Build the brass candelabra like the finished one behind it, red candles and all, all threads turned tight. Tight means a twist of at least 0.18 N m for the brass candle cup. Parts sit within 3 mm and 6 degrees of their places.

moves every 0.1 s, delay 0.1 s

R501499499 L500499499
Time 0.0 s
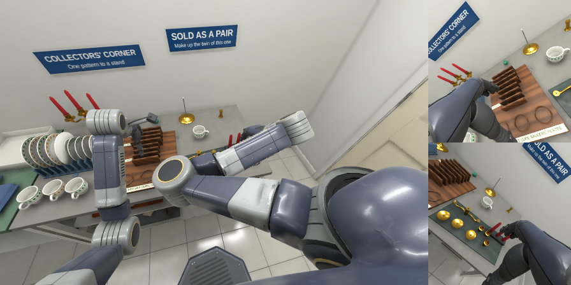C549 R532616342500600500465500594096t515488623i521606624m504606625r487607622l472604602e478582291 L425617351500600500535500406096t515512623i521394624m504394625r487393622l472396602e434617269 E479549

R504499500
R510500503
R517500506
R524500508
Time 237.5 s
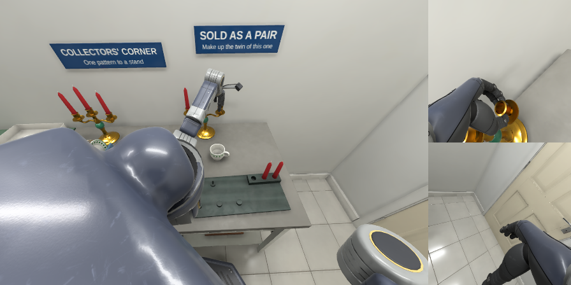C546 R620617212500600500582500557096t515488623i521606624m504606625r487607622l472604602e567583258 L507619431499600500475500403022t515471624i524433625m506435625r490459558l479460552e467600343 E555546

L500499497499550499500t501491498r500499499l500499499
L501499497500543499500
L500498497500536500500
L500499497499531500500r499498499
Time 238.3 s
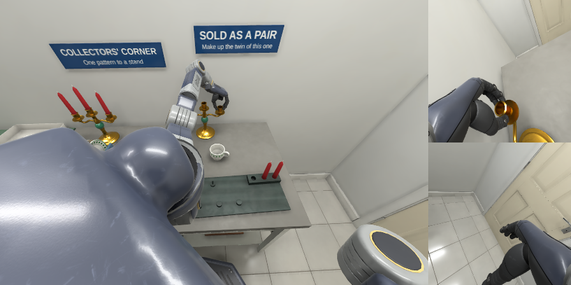C546 R620617212500600500583500557096t515488623i521606624m504606625r487607622l472604602e567583258 L506619431500600501405500470022t515472624i524434625m506435625r490457556l478458551e470580352 E555546

Lt501495499i499503499m500503499
L500499496500497500500t500501500i500501500m500501500
L500499496499485501500t500502500i500498500m500498500
L500499496499472501500t500503500i500497500m500497500
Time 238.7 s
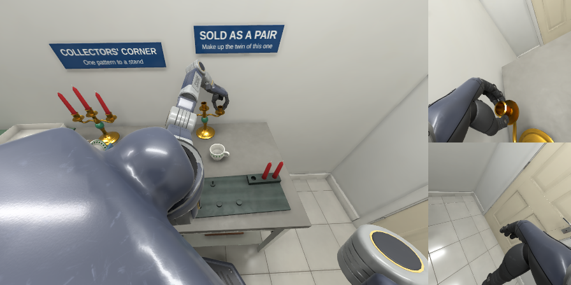C546 R620617212500600500583500556096t515488623i521606624m504606625r487607622l472604602e567583258 L507619431500600501406500466024t514473624i524434625m506435625r490457556l478458551e470581351 E555546

L499499497500465500500t500503500i500496500m500496500
L499499498500458500500
L499499498500452500500
L501499498500449500500m500499500
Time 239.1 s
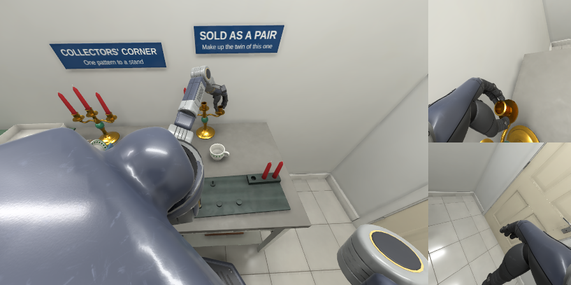C546 R620617212500600500583500556096t515488623i521606624m504606625r487607622l472604602e567583258 L506619431499600500439499420031t514476624i524430625m506431626r490457556l478458551e466595345 E555546

L502499499500449500500r500501502l500501501
L501499499501449500500r500502502l500501502
L500499499501448500500t501500500r500501504l500501503e524492508
L500499499500448500500r500501503l501502504
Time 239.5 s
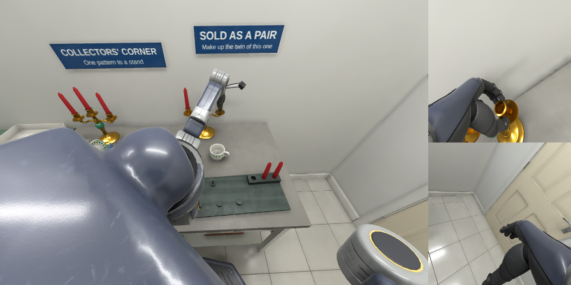C546 R620617212500600500583500557096t515488623i521606624m504606625r487607622l472604602e567583258 L507619431500600500512500401032t514477624i524430625m506430626r490458557l478459552e471600343 E555546

L499498499500449500500r500501506l501501505
L500498498500454501500
L500498498499459501500r500501505l500500503
L500498498500467500500r500500502
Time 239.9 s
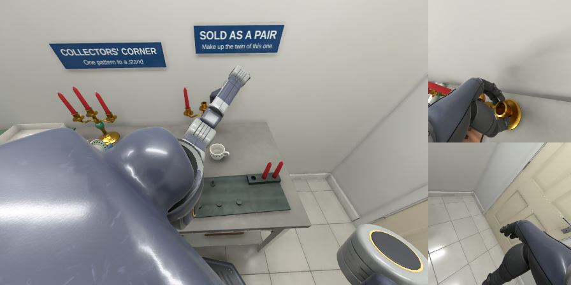C546 R620617212500600500583500556096t515488623i521606624m504606625r487607622l472604602e567583258 L506619431500600500574500433032t515477624i524430625m506430626r490459563l478461557e485592348 E555546

L500499497500482500500r500500502l500500502
L499499497
Ll501500501
hold
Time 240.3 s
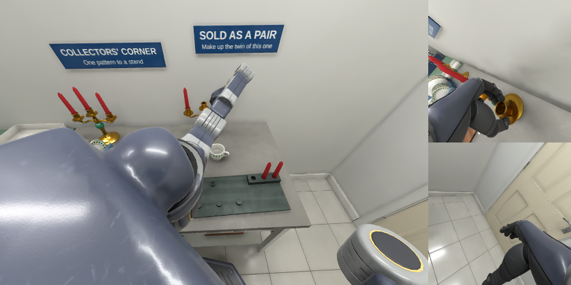C546 R620617212500600500583500556096t515488623i521606624m504606625r487607622l472604602e567583258 L506618431500600500588500452032t515477624i524430625m506430626r490459566l478461559e493583350 E555546

Lt500495500i500505500m500506500
hold
Li500506500m500506500
Lt500501500i500506500m500506500
